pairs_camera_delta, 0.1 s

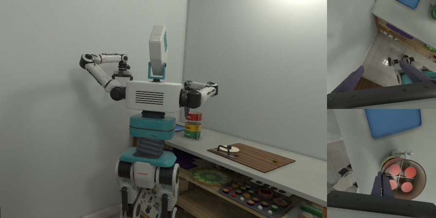R 192 54 1969, -6 99 15, 93 0 36, 3. L -321 -128 1820, -6 99 15, 97 9 -22, 128. Base. Camera 527, 6 -99 -15

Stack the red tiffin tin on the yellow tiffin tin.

R: position x=+0 y=+2 z=+0 rotation rx=+0.2 ry=+0.1 rz=-0.3 grip=-3 | L: position x=+0 y=+0 z=+0 | base forward=+0 left=+0 turn_left=+0.0
